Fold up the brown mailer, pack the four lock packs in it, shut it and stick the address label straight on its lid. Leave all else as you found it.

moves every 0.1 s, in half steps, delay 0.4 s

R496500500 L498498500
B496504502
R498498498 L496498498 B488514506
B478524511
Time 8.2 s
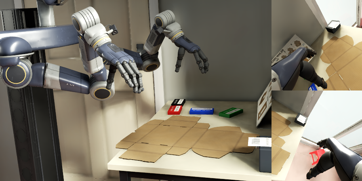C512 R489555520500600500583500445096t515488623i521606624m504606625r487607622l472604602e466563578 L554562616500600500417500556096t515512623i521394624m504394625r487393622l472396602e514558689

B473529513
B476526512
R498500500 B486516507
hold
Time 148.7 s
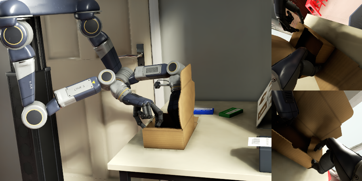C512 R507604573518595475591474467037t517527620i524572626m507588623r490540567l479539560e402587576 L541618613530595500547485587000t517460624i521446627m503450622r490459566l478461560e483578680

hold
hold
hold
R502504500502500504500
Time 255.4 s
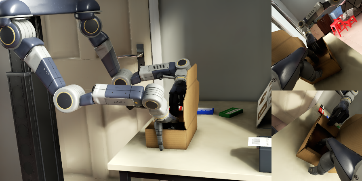C512 R521620568503600502538497592073t515503624i524591625m506591625r490540567l478539560e439570559 L536606614491594468528533590030t516476624i521429625m507432625r490460566l478461560e482579677

L498514492536500490500
L497514490535500488500t500503501m496491501
L497516490535500488500t499504502m494488501e516492499
L500518492534500490500t499505502m494488500e518490499
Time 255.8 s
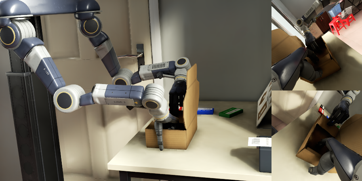C512 R521620568503600502538497592073t515503624i524591625m506591625r490540567l478539560e440570559 L536606614493597476529525592029t516475624i521429626m506433625r490460566l478461560e482579677

L500518494534500490500m495492499
L498518494534500490500t500499500m501501500
L500518494533500488500t500497499m504506500
L500520496530500490500m505508500
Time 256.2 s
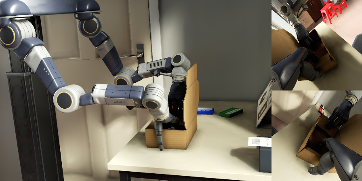C512 R521620568503600502538497592073t515503624i524591625m506591625r490540567l478539560e440570559 L536609613501600503530497595037t515479625i521429626m502425626r490460566l478461560e485577676

Rm500515501 L500520498518500495500t500498499i500501499
L500518500t501498498
L500512500t501496498i500501499m501503500
Ri500501500 Lt501496498m501503500
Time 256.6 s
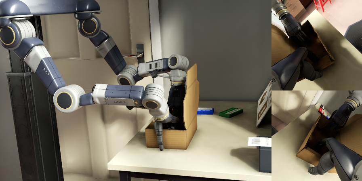C512 R521620568503600502538497592073t515503624i524590625m506591625r490540567l478539560e440570559 L536613613509596528528471591037t515478625i521429626m502425625r490460566l478461560e490575674

Lt501496499i500500501m500504501
Lt500498501i500499502
Lt500500502i500499501m499502501
hold
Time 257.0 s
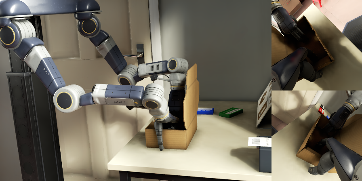C512 R521620568503600502538497592073t515503624i524591625m506591625r490540567l478539560e440570559 L536616613510594533528466590032t516476623i521430624m504429625r490460566l478461560e491575673

Lt501488501i500509501m500511500
Lt504470493i500518495m501517493
Rm499515501 Lt505468491i500518495
Lt504471490i500518494
